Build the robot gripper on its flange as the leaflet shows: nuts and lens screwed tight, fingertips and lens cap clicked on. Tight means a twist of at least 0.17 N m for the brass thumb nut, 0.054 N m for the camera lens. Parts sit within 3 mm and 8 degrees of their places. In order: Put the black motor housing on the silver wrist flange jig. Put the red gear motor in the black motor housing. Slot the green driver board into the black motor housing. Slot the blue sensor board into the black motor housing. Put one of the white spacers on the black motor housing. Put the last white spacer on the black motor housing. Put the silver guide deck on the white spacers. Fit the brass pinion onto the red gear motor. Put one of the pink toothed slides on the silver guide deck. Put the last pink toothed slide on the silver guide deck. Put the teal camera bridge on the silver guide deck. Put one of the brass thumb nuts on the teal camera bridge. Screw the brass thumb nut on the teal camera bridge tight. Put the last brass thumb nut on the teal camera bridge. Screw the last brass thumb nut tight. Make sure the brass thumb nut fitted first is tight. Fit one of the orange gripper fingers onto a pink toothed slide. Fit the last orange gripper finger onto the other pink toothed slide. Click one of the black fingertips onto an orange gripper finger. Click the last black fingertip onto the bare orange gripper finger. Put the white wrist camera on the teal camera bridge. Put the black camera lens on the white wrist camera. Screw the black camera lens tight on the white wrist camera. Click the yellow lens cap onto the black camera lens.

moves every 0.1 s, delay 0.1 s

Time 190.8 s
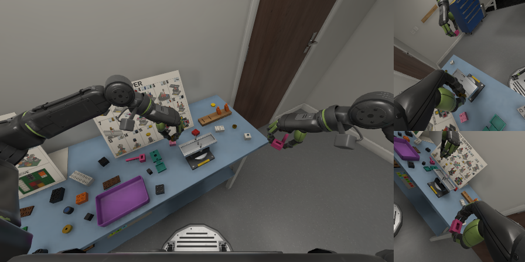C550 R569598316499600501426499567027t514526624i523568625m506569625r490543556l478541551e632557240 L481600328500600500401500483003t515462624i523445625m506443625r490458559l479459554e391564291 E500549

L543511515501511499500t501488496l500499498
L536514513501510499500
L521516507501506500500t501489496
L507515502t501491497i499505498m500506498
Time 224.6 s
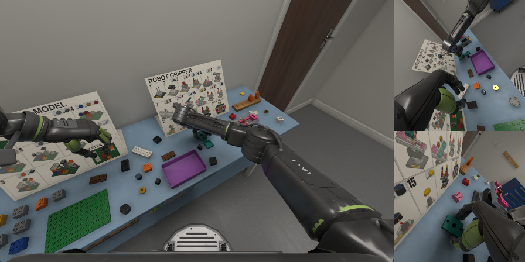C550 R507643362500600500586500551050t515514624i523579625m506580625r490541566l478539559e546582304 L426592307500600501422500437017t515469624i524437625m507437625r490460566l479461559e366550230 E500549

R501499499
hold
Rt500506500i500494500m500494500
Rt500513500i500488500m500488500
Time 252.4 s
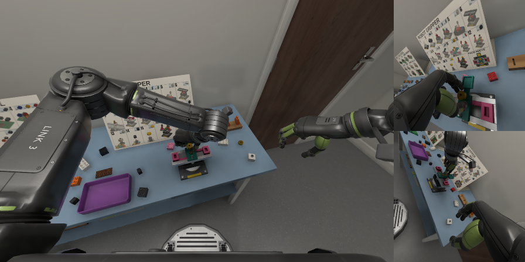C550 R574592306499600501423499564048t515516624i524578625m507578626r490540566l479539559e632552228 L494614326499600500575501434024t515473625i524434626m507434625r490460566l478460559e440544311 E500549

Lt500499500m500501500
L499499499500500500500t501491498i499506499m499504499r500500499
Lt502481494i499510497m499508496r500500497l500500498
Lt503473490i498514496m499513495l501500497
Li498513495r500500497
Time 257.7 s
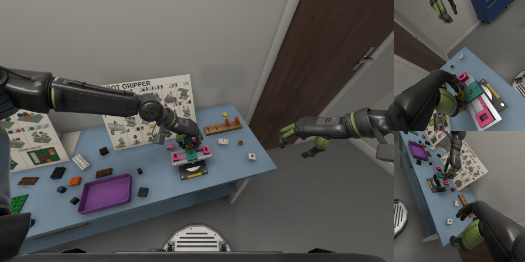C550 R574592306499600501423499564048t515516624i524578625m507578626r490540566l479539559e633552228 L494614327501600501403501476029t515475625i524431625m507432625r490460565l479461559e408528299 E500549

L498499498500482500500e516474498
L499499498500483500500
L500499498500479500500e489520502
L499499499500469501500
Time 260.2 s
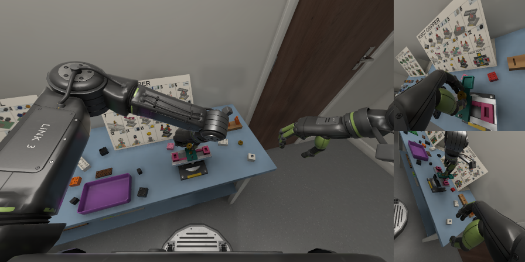C550 R574592306500600501423499564048t515516624i524578625m507578626r490540566l479539559e632552228 L494614326499600500575501434017t516469624i524437625m506436624r490459564l479461558e441542311 E500549

L498498499500537500500t502477492i499510497m500510496r500500497l501499497
L497498499500549499500t501477491i499511496m500510496r500500497e464486493
L497499499500553499500l501500498
L498499499500554500500r500500497l500500498e454490487
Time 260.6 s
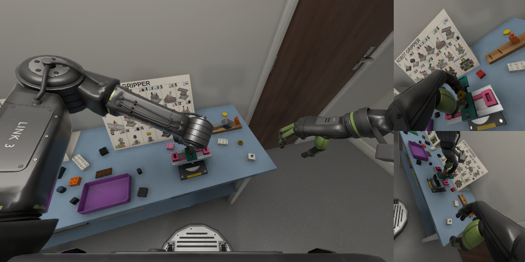C550 R574592306499600501423499564048t515516624i524578625m507578626r490540566l479539559e632552228 L494614326499600500520500402016t516468624i524438625m506437624r490460561l479460555e427537309 E500549

L498499499500554500500l500500498
L498499500500554499500e455494481
L498499499500554499500r500499498l500499498
L498499499500545499500
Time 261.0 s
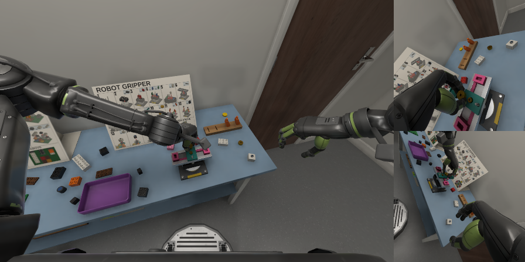C550 R574592306500600501423499564048t515516624i524578625m507578626r490540566l479539559e633552228 L494614326499600501443500418015t516467624i524438625m506436624r490460558l479460553e409534301 E500549

L499499499500533499500e492487491
L499499499500526499500t500478491r500499499l500499499
L499499498499524499500e512474496
L499499499499523500500
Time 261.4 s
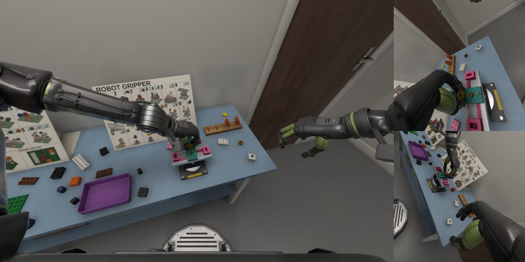C550 R574592306500600501423499564048t515516624i524578625m507578626r490540566l479539559e633552227 L494614326500600500414500449015t515467623i524438625m506436625r490458557l478459551e409526298 E500549

L499499500500520500500m500512495r500499499e507491500
L500499500501518499500
L499499499500518499500e480535503
L499499499500518500500e482539503
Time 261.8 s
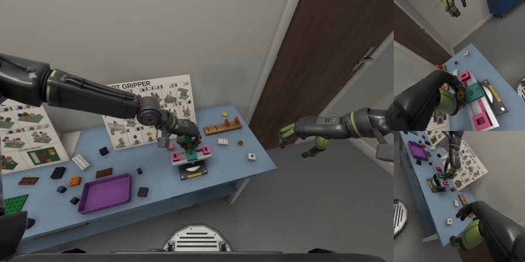C550 R574592306500600501423499564048t515516624i524578625m507578626r490540566l479539559e633552228 L494614327500600501403501475016t515468624i524438624m507436624r490458556l478458551e407530299 E500549

L499499499500518500500
L499499499500519500500
L499499499500528500500
L499499499500537500500
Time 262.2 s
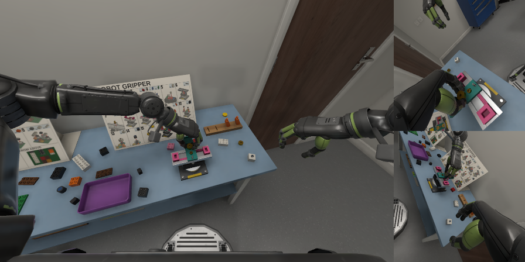C550 R574592306499600501423499564048t515516624i524578625m507578626r490540566l479539559e633552227 L493614327500600500400500507016t515468624i524438624m507436624r490458556l478458551e404544301 E500549

L499499500500544499500e523524515
L499499500500550499500
L500499499500553500500e542513518
L500499499500554500500
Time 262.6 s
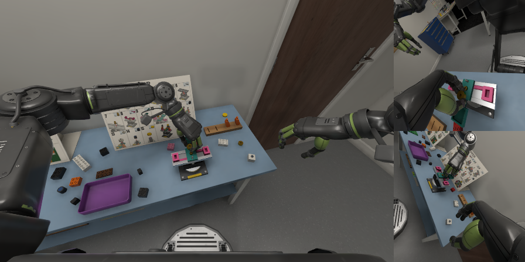C550 R574592305500600501423499564048t515516624i524578625m507578626r490540566l479539559e633552227 L494614327501600500429501571016t515468624i524438624m507436624r490458556l478458551e417553307 E500549

L500498499500554500500e551503515
L500498499500554500500
L500498499501550501500e546497508
L500498499501543501500
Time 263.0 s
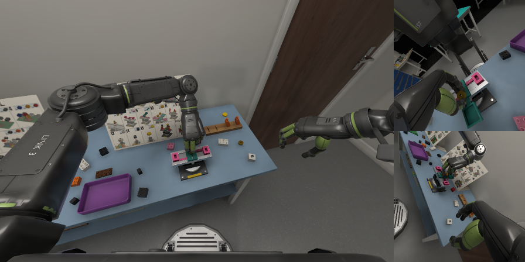C550 R574592305500600501423499564048t515516624i524578625m507578626r490540566l479539559e633552227 L494614327501600499499501600016t516468624i524438624m507437624r490458556l478458551e436554311 E500549

L499498499501531501500
L499498499500515501500
hold
hold
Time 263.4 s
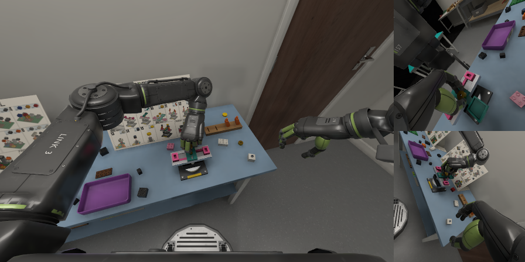C550 R574592305500600501423499564048t515516624i524578625m507578626r490540566l479539559e633552227 L494614327501600498528502596016t516468624i524438624m507437624r490458556l478458551e443554311 E500549

L498498498502478500500t500482494i498507498m499508497e485498500
L498499498502456501500t500494498i499502499m500503499
L498499498501447501500t500501500i500499500m500499500e458500495
L498499498501446500500t501503500i501497500m500497500
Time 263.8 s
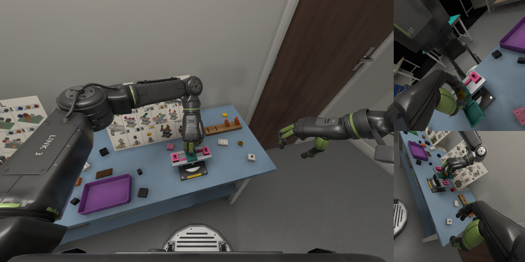C550 R574592305500600501423499564048t515516624i524578625m507578626r490540566l479539559e633552227 L494615326500600499476501597018t515470624i524438624m507436625r490458556l478458551e431554310 E500549

L499499499501447500500t501503500i501496500m500496500e451497488
L499499499500446500500
L498499499500446500500i500499500m500499500e455488481
L498500499501447500500
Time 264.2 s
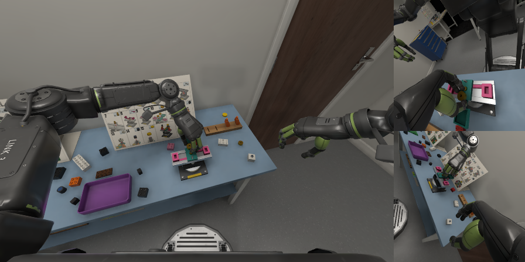C550 R574592305500600501423499564048t515516624i524578625m507578626r490540566l479539559e633552227 L494614327500600499413500550025t516473624i525434624m507432625r490458556l478458551e411551304 E500549

L498499498501453499500t500501500i499499500r500501502l500501501e474474484
L499499499501458499500t500502500m500499500r500501504l500501503
L499499499501464500500t499502501i499498501m500499501e500458492
L500499499501472500500i500498501r500501506l501501505
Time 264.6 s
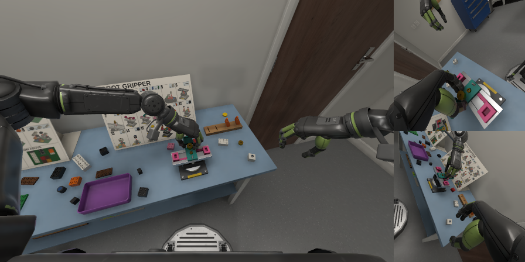C550 R574592306500600501423499564048t515516624i524578625m507578626r490540566l479539559e633552228 L494614327500600500401500488027t516474624i524433625m507432625r490459559l478460553e405537300 E500549

L500498499501479500500
L499499499500482500500r500501505l500500503
L498499498500483500500r500500502l500500502e515475498
L498499498500483500500r500500502l500500502
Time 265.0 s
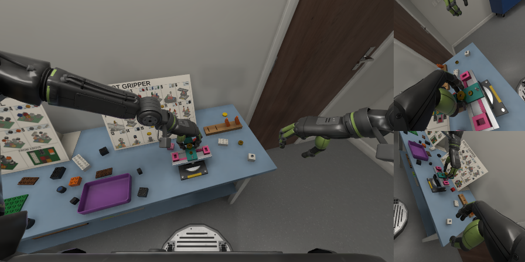C550 R574592306500600501423499564048t515516624i524578625m507578626r490540566l479539559e633552228 L493614327500600501408500461028t515475625i524432625m507431625r490460565l478460558e411523298 E500549

L499500499500480500500
L499500499500472500500
L499499500501465500500l500501501
L499497501501461500500
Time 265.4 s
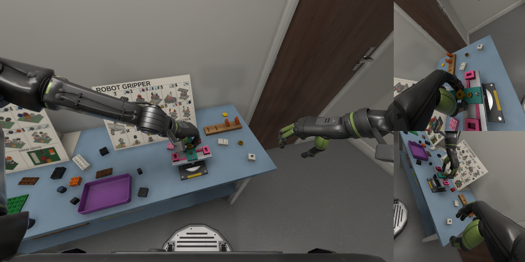C550 R574592306500600501423499564048t515516624i524578625m507578626r490540566l479539559e633552228 L493614326500600500430500428028t515475625i524432625m507431625r490460566l478460559e408531300 E500549

L500498500501455500500e524512515
L501499499501449500500
L501499499501446500500e547506519
L500499499500446501500
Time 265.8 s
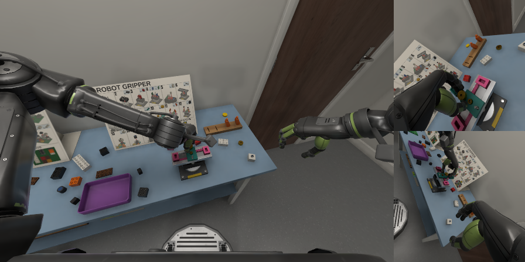C550 R574592306500600501423499564048t515516624i524578625m507578626r490540566l479539559e633552228 L494614327500600501496501400028t515475625i524432625m507431625r490460566l478461560e422535307 E500549

L499499499500447501500e548508513
L499500498500449501500
L499499498500455501500e536510506
L500499498499466501500
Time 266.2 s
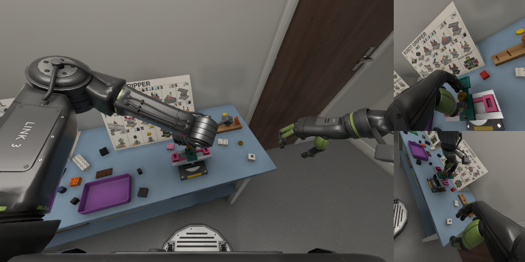C550 R574592306500600501423499564048t515516624i524578625m507578626r490540566l479539559e632552228 L494614327500600501565501424028t515475625i524432625m507431625r490460566l478461560e439539310 E500549

L500499498499483500500
L499500499500495500500
hold
hold
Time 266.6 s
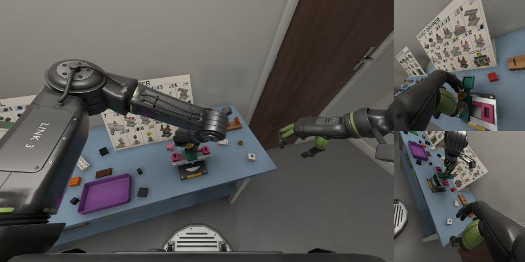C550 R574592306500600501423499564048t515516624i524578625m507578626r490540566l479539559e632552228 L494614327499600500576501435028t515475625i524432625m507431625r490460566l478461560e441541311 E500549

Lt500494500i500505500m499505500
hold
L500499498t500494500i500505500m500506500
Lt500495498i499501499m500501499
